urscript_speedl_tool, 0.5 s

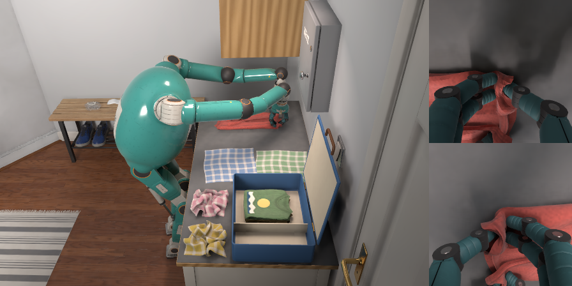R 295 1167 1742, -5 99 16, -100 -6 6, 9, tips 0 -12 146, 12 15 146, -12 12 147. L 303 1166 1858, -7 99 -8, 100 6 -7, 7, tips 0 12 146, 12 -12 147, -12 -12 147. Base. Camera 1187, -3 59 80, 100 4 0

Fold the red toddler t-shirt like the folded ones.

speedl(in_tool([0.000, 0.004, -0.001, 0.00, 0.00, 0.00]), a=5) # right
rq_move(255) # right
set_thumb([0.000, 0.003, 0.000]) # right
set_index([0.000, -0.003, -0.001]) # right
set_middle([0.000, -0.014, -0.001]) # right
speedl(in_tool([-0.001, -0.001, 0.000, 0.00, 0.00, 0.00]), a=5) # left
rq_move(255) # left
set_thumb([0.000, -0.002, 0.000]) # left
set_index([0.000, 0.011, 0.000]) # left
set_middle([0.000, 0.017, 0.000]) # left
set_base([0.000, 0.000, 0.000])
